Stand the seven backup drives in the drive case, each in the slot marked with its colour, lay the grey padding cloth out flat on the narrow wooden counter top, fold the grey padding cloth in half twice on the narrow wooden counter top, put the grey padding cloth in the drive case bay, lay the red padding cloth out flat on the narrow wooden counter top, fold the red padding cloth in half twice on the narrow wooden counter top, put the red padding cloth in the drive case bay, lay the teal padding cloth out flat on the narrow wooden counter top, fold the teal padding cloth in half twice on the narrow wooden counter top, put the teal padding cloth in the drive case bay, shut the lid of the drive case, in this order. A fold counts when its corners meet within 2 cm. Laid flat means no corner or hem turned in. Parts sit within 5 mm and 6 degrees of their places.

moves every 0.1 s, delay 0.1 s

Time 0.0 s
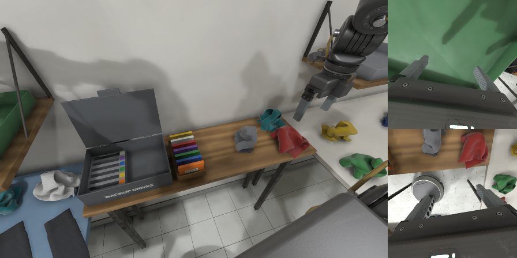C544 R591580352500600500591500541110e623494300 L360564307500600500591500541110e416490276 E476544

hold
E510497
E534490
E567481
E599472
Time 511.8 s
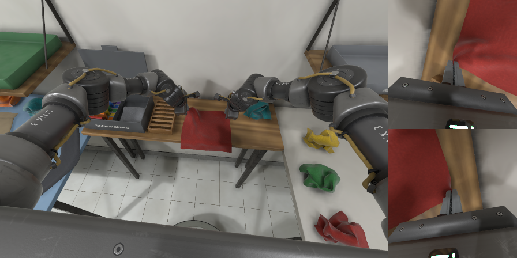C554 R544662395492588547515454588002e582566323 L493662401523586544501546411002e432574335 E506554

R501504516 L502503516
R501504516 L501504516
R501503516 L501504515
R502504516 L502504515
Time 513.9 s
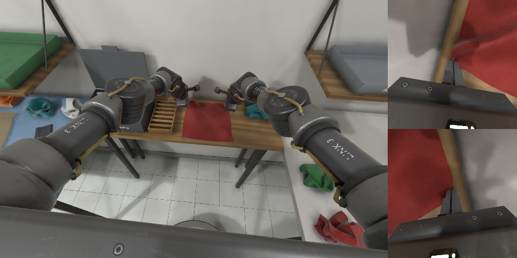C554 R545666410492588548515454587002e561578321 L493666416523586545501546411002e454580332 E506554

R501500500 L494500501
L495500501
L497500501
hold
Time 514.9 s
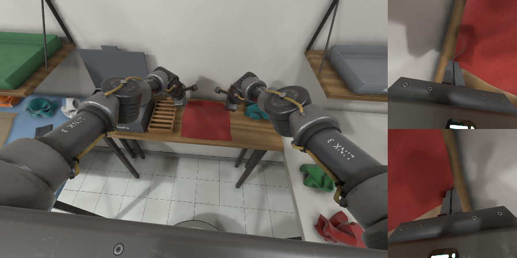C554 R546666410492588548515454587002e561578321 L491666416523586545501546411002e453579333 E506554

hold
hold
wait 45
R500500500500500500507 L500500500500500500507
R500499500 L500499500
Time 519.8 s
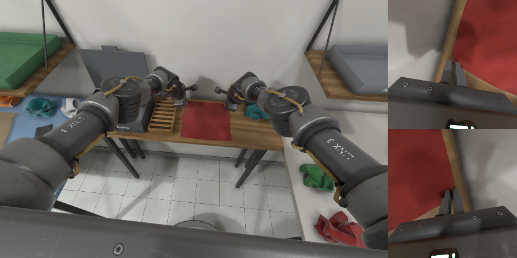C554 R546666410492588548515454587007e561578321 L491666416523586545501546411007e453579333 E506554

hold
hold
hold
hold
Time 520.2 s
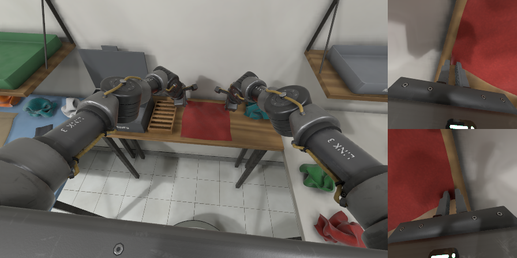C554 R546666411492588548515454587014e561578321 L491665416523586545501546411014e452579333 E506554

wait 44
R501500500500500500506 L500500500500500500506
R501499500 L500499500
R501497499500500500506 L500497500500500500503
R501494499 L499493500
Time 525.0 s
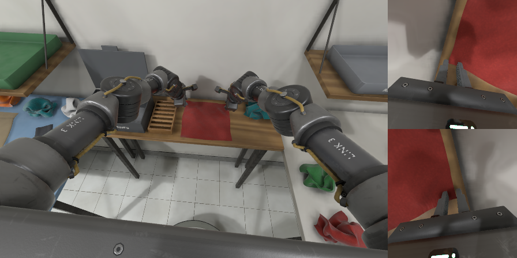C554 R546665411492587548515454587020e562577321 L491665416523586545501546411020e452579333 E506554

R502489499 L498488499
R502483498 L497483497
R502480494 L497480495500500501500
R502479490499500499503 L498480491499500502503
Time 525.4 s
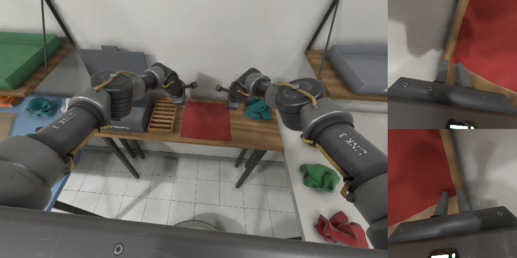C554 R546661410492588548515454587021e568572323 L490661416523586545501546411021e446575334 E506554

R502480485497499498504 L499480485498500503504
R501482479496499498500 L498482478496501504500
R500483475495499498500e518474502 L498483474495501505500
R500483473494500497500 L499484472495501506500e491480504
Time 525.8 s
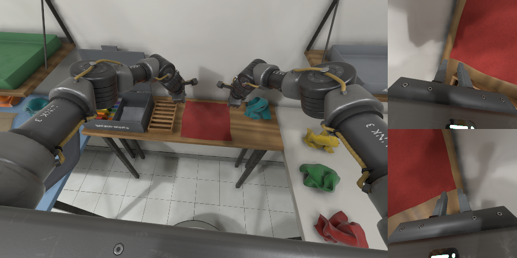C554 R547653404494589545514456589025e578563324 L489653410520588543499544410025e437569337 E506554

R500486476494500497500 L500486475496501505500
R500491482496500498500 L500490482496500504500
R500495490497500499500 L500495490
R500498496 L500498496499500501500
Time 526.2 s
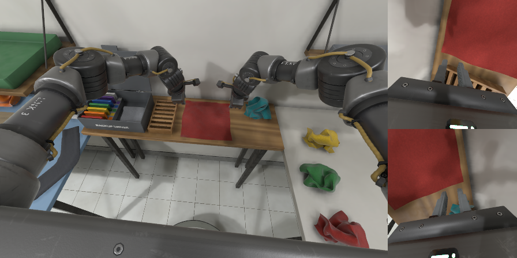C554 R547647395497592539512461591025e582554325 L489647401514592538495539408025e434562338 E506555

hold
hold
hold
R500500492499500500500 L501501492499500501500
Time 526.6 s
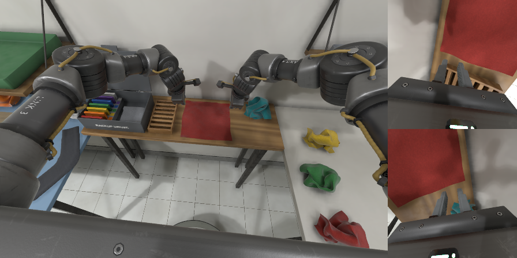C554 R547647394497593538512463592025e583553324 L489646399513592537495538408025e434561338 E506554

R499502484498499500500 L500502484497500501500
R498503472496499499500 L499503472496501502500
R496503462494500499500 L498503462495501503500
R495503454493500499500e511492498 L499504454494501503500
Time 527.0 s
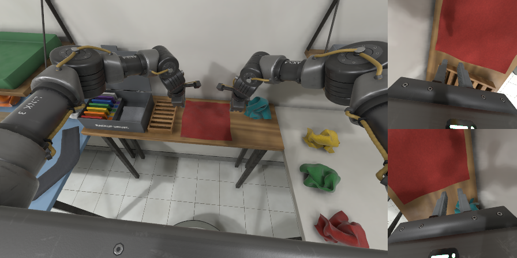C554 R546648385498594534511466594025e587552324 L488647391512594533494534406025e431561338 E506554

R495504451493500499500 L498504451493500503500
R495505451493500499500 L499505450492500503500
R495506451492500499500 L499505451492500504500
R495505451492500499500 L499505451493500504500e499500500
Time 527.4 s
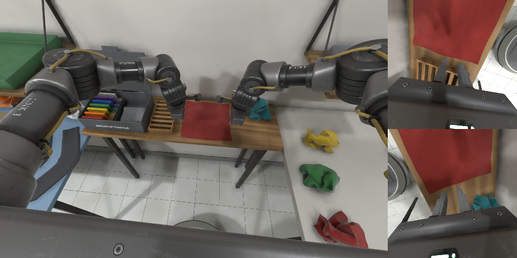C554 R545650369499596527511474596025e590551323 L488650374508596525492526404025e428563338 E506554

R496505450492499499500 L499504450493500503500e504491502
R496504451492499499500 L498504451493501503500e506489502
R496504455492500499500 L498503455493501503500e509488502
R496503466494500499500 L498503465494500503500e509490502
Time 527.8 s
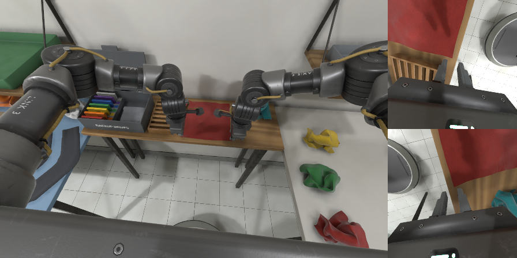C554 R543652347500599515510485598025e593552322 L487651352503599515490516402025e430560338 E506555

R497503477496500499500 L499502477496500502500
R498501489 L500501489
hold
L500500499499500500500
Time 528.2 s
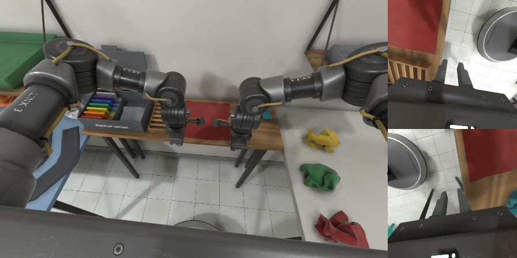C554 R542652339501599511510489599025e592552322 L487651344501599511490511401025e431558338 E506555

hold
L500500500
B504500500
B517500500
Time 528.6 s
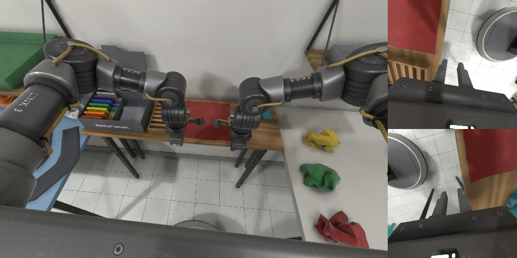C554 R542652339501599511510489599025e592552322 L487652344501599510490511401025e431558338 E506554

B532500500
B540500500
B539500500
R500501501 B528500500
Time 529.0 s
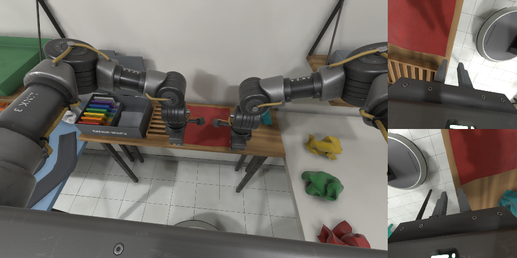C554 R542652339501599511510489599025e592552323 L487651344501599511490511401025e431558339 E506555

B513500500
hold
hold
hold
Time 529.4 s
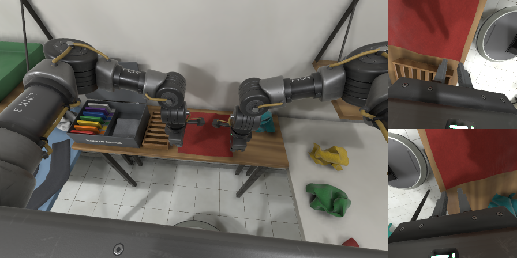C555 R541652336501599510510490599025e592551319 L487652341501600510490510401025e431558335 E506554

hold
hold
hold
hold
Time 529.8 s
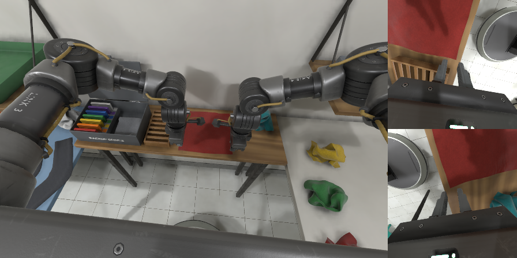C554 R542652338501599511510489599025e592552322 L487652344501599510490510401025e431558338 E506555

hold
hold
hold
R500504502499500500500 L500504502499500500500
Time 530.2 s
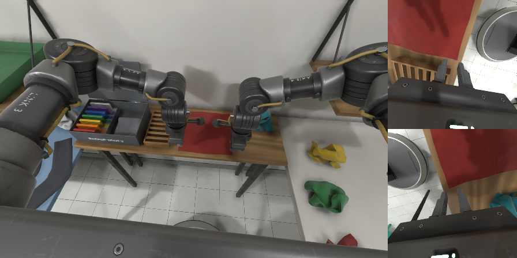C554 R542652339501599511510489599025e592552323 L487651344501599511490511401025e431558339 E506555

R500508501 L500508500
R500512499498500500500 L500512498498500500500
R500515498498500500500 L501515496497500500500
R501518498497500500500 L501518497497500500500
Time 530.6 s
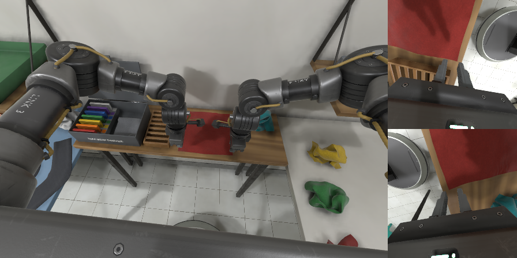C554 R542655338501600509510491599025e592554322 L487654343501600509490509401025e431560338 E506554

R501519499497500501500 L501519497497500501500
R501517500497500501500 L500518498
R501515499 L500515498499500500500
R500512499 L500512498
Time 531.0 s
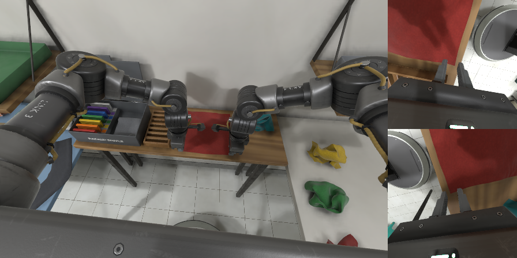C554 R542662338500600505510495599025e591560322 L487662342500600505490505401025e433565337 E506554

R499510499 L500509500
R499508500 L500509500
R500508500 L500508500
R500506500 L500506500
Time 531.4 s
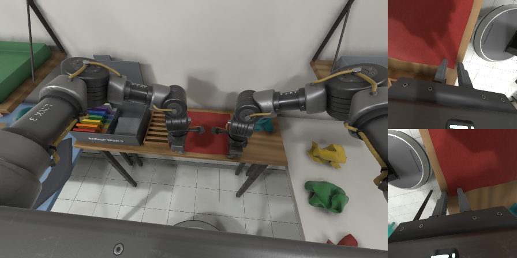C554 R542667338500600505510495599025e590564322 L487667342501600504490504401025e433569337 E506554

R500504500 L501504500
hold
R500502500
L500501500499500500500
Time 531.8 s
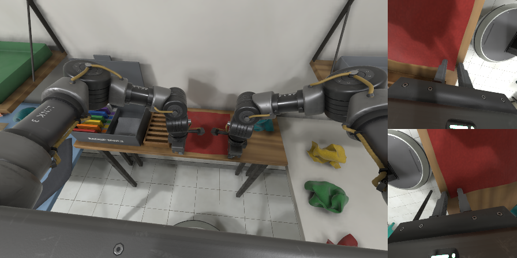C554 R542668338501600505510495599025e590564322 L487668343501600505490505401025e434570337 E506554

hold
hold
R500502500500500500492 L500501500500500500492
hold
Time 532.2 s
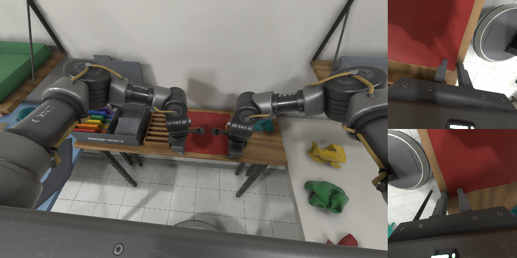C554 R542668338500600505510495599025e590564322 L487668342501600504490504401025e434570337 E506554

hold
hold
R500502500500500500493 L500502499500500500493
hold
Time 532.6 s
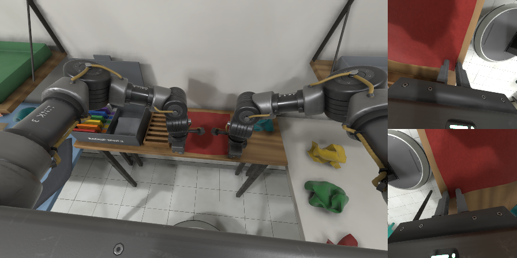C554 R542668338500600505510495599013e590564322 L487668343501600505490505401012e434570337 E506554

hold
L500502500499500500500
R500502500499500500494 L500502500499500500495
R500502500499500500494 L500502500499500500495
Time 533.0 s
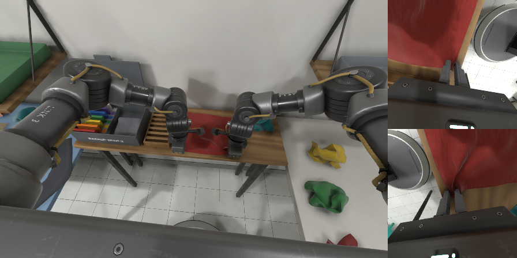C554 R542668338500600505510495599012e590564322 L488668342501600505490505401011e434570337 E506554

L499502500
hold
hold
L499502500500500500490
hold
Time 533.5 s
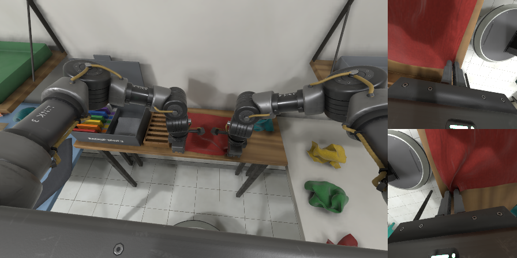C554 R542668338500600504510496599008e590564322 L488668342501600504490504401005e434570337 E506554

hold
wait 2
R501501500 L498500501
R501499500 L498498501
R501495500501500500500 L499494501501499501500
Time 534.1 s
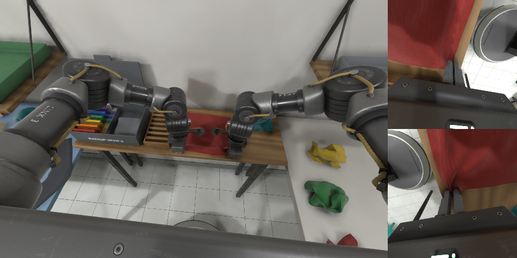C554 R542667338500600504510496599008e590564322 L488667342502600504489504401002e433570337 E506554

R501492500 L499491501
R500490501501500499500 L500489501501500500500
R500489501501500499495e499488502 L500489501501500500500
R499491501 L500491501
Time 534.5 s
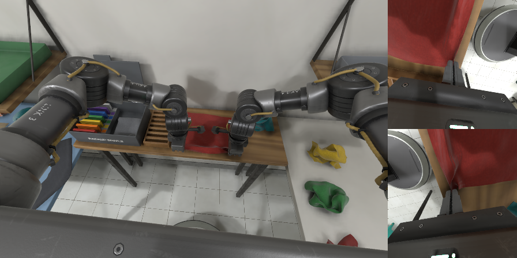C554 R542664338501600506510494599003e591562322 L487664342501600506490506401002e433568337 E506554

R500494501501500500500 L500494501501500500500
hold
hold
hold
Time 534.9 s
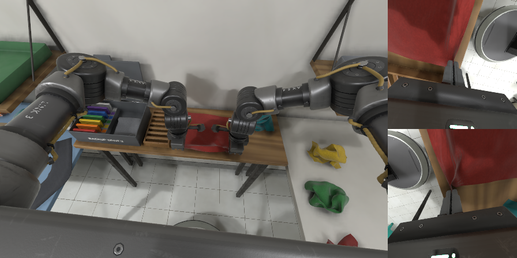C554 R542662338501600507510493599002e591559322 L488661343501600507490507401002e433566337 E506554

hold
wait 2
R500496502501500500500 L500496502
R501492504 L500492505501500500500
R501485509502500500500 L501486510502500500500e499487502
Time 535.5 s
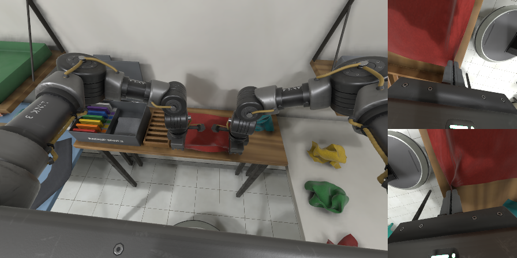C554 R542661339501600507510493599002e591559322 L488661343501600507490507401002e433566337 E506554

R501481512503500500500 L501481513503500500500e501482503
R501479516504500499500 L502478517504500500500
R502479518504500499500 L502479519505500500500
R502481521505500499500 L502481523505500499500
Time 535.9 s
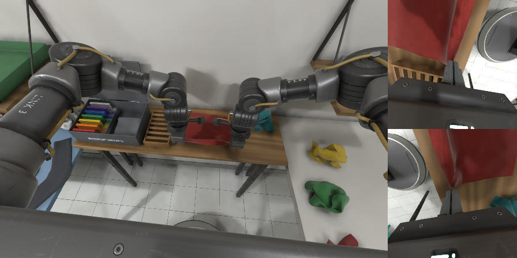C554 R542654343501599511510489599002e592553323 L488654348501599511490511401002e433559338 E506555

R502483523506500499500 L502484525506500499500
R501487524507500499500 L502487527506500499500
R501489525507500500500 L502489528507500500500
R502493526506500500500 L502492529507500500500
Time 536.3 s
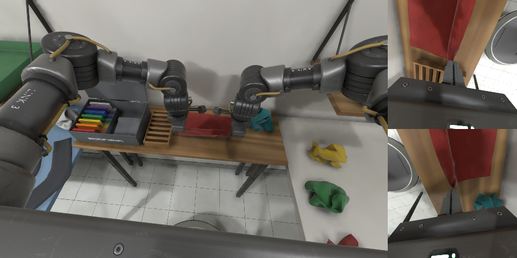C554 R543647353502598519510481598002e591549323 L489647358502598518490518402002e433554339 E506554

R502496527506500499500e495496501 L502496530507500499500e502499500
R502500527507500499500e493499502 L502501529506500499500e504499500
R501504526507500499500e494503502 L502504529506500499500
R501509525506500500500 L502508528506500499500
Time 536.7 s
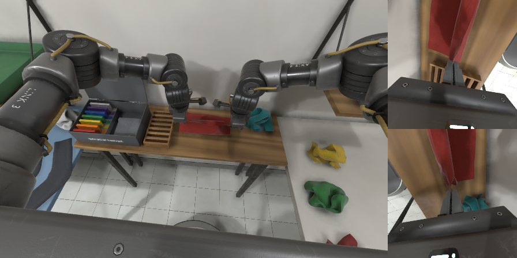C554 R544646364503596527509473596002e589548323 L490646370503596527490527404002e434554339 E506554

R502511525505500500500 L502511527506500500500
R502514523504500500500 L502515525505500500500
R501516522504500500500 L502516525504500499500
R501517519504500500500 L501517522503500499500
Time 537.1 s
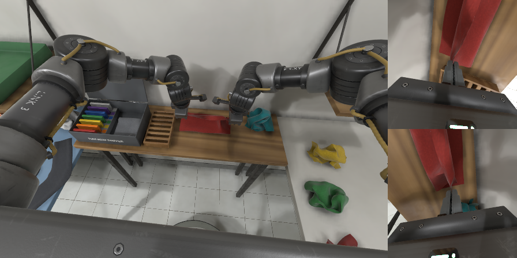C554 R544650374503594533509466594002e587553324 L491650381503594534490534406002e437557339 E506554

R501516516503500499500 L501517519503500500500
R500513511 L502514513
R500509507501500500500 L501509509
R500505503 L500504504
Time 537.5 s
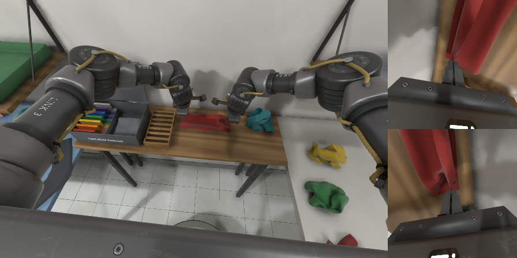C554 R545657380504593537509463593002e583558324 L491657389504593537491537407002e441563338 E506554

hold
hold
R500499500
hold
hold
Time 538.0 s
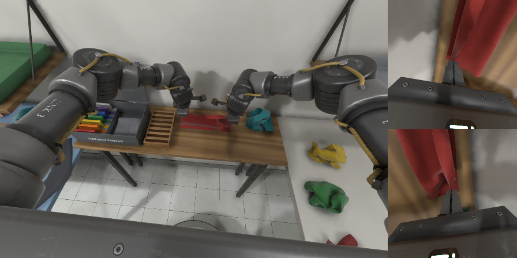C554 R545658381504593537509463592002e583560324 L491658390504593537491537408002e442564338 E506554

R502501501501500500500 L501501502501500500500
R503503501 L501503503
R505506502502500500500 L501506506502500499500
R507507504 L501507508502500499500
R508509505502500500500 L500509509502500500500
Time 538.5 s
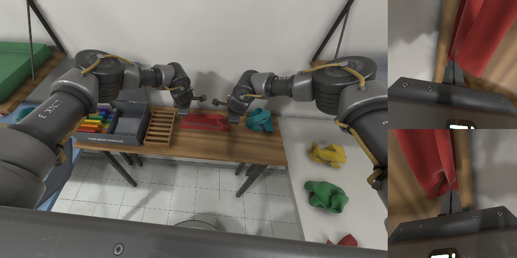C554 R546659382504592538509461592002e583560324 L492659392504592538491538408002e443565338 E506554

R508509504 L500510508502500500500
R507510503501500499500 L499510507
R506509503 L498509506
R504507501 L497507505
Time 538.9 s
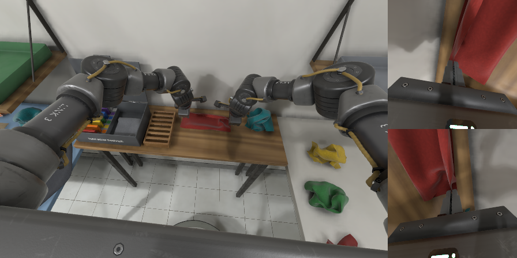C554 R548663384503591540509460591002e584563323 L493663395506592540491540409002e445568337 E506554

R504505500 L497506503
hold
L496501501
hold
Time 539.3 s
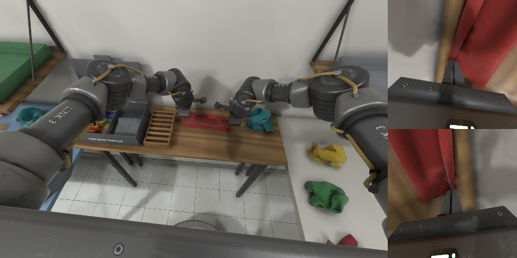C554 R548665384503591540509459591002e584565323 L493665396506592540491540409002e447570336 E506554

hold
R502498498 L496498500500499502500
R501496496499501499500e498493502 L496495497499499502500
R498491493497501499500 L497490494498499502500
R496488490496500500500 L498487491496499501500
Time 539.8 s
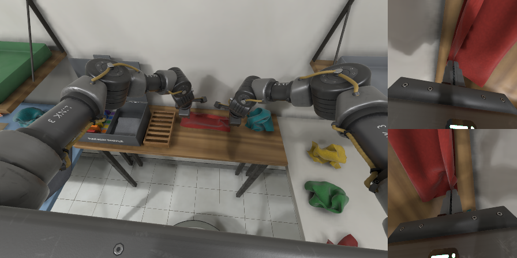C554 R548664384503592540509460591002e583564323 L493663395505592539490539409002e446569336 E506554

R495484487495500500500 L498484487495500501500
R496483484494500500500 L498482483494500501500e496482504
R496482482493500500500 L498480480494500501500
R497482481493500501500 L498480478493500501500
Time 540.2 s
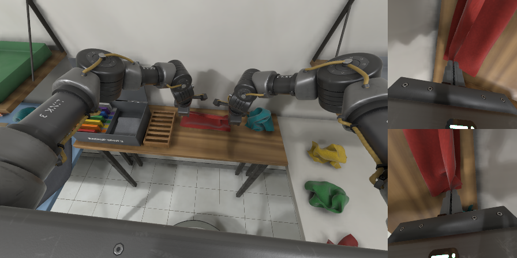C554 R546657378503594533509467594002e584559324 L492657390504594533490533406002e444564337 E506554

R497482479493500501500 L497480478493500501500
R498482479493500500500 L498480478493500501500
R497486479493500500500 L498484477493500501500
R497489479493500501500 L497487476493500501500
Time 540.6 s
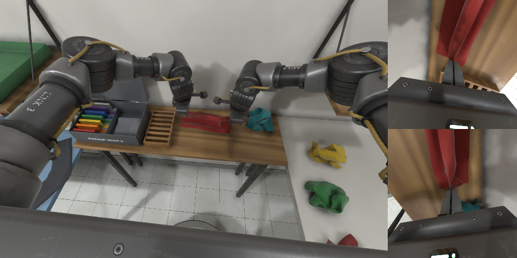C554 R545650370503597524510476596002e587553324 L491649381503597524490524404002e441557339 E506554

R498492478493500501500 L496490475493500501500
R498494477493500501500 L497492475493500501500
R498496478493500500500 L498494476493500501500
R498497480494500500500e501494500 L498495478493500501500e497499500
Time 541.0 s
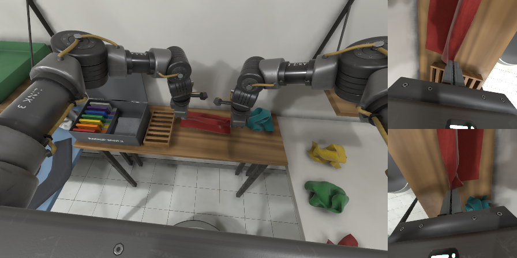C554 R544647361502599515510485598002e589550323 L490645371502599515490515402002e438554339 E506554

R498497485495500500500 L498495483495500500500e497496501
R499498489 L498497488496500500500e497496500
R499499494498500500500 Le499498500
L500500498
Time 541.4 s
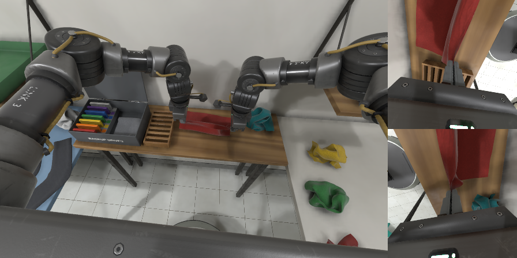C554 R543646355502600510510490599002e589548323 L489644365501600509490509401002e436553339 E506555

hold
hold
hold
hold
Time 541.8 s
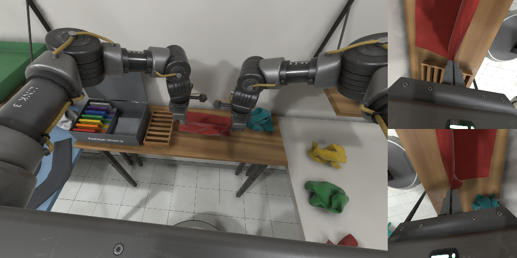C554 R543646355501600509510491599002e589548323 L489644364501600509490509401002e436553339 E506554

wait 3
R500503497499500501500 L500502496
R500506494 L499505492499500500500
R499510489499500500500 L498511486
R499513485498500500500 L498514481498500500500
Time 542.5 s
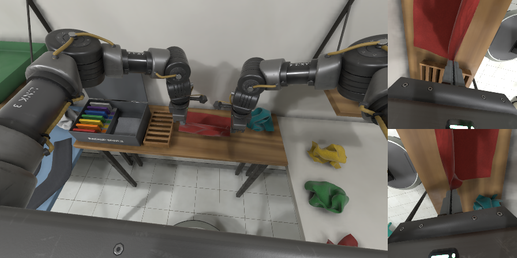C554 R543648354501600508510492599002e590550323 L489645362501600508490508401002e435555339 E506554

R498515483 L498517478498500500500
R498517482498500500500 L497518477498500500500
R499517483 L497519478498500501500
R499516483498500500500 L498518479
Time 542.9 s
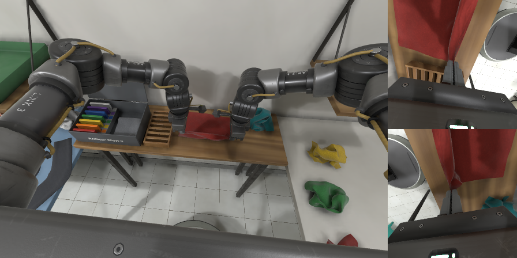C554 R543653348501600506510494599002e590554323 L489651355501600506490506401002e434559338 E506554

R499515485 L499517481499500500500
R499515486 L499517482
R498515487 L498517483
R498513489 L498515486e499510498
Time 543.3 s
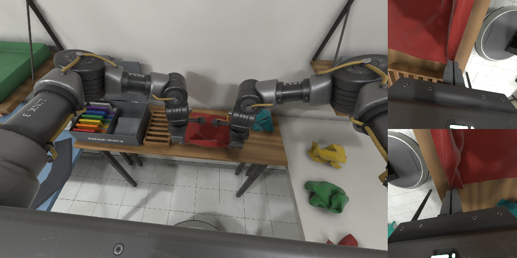C554 R542660341501600504510496599002e591559322 L488659347501600505490505401002e433565338 E506554

R499510491 L499513489e501505499
R500508493 L499511491499500500500e501505499
R500506495 L500508493e501505499
R500505496 L500505496e500505499
